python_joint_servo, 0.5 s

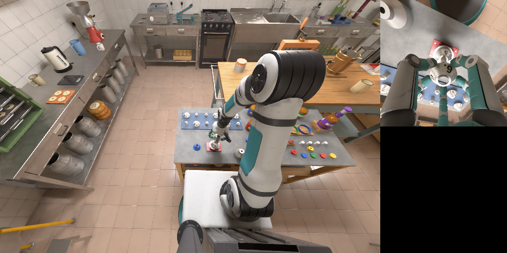R joints -2 25 131 0 24 -56, 445 15 163, 0 0 -100, 52 85 0, 56, tips 0 -36 146, 34 -11 146, 21 29 146, -22 29 147, -34 -12 146. Torso joints 805. Base. Camera 13 189 929, 55 2 -83, 3 -100 0
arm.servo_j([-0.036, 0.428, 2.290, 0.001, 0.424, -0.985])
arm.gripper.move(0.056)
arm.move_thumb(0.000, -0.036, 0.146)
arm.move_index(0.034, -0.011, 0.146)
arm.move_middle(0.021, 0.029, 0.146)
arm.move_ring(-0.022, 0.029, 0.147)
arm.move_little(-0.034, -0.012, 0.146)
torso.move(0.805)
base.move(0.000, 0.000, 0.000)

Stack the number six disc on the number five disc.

arm.servo_j([-0.038, 0.577, 2.259, 0.001, 0.307, -0.982])
arm.gripper.move(0.041)
arm.move_thumb(0.000, -0.032, 0.145)
arm.move_index(0.031, -0.009, 0.145)
arm.move_middle(0.019, 0.025, 0.145)
arm.move_ring(-0.019, 0.024, 0.145)
arm.move_little(-0.030, -0.010, 0.145)
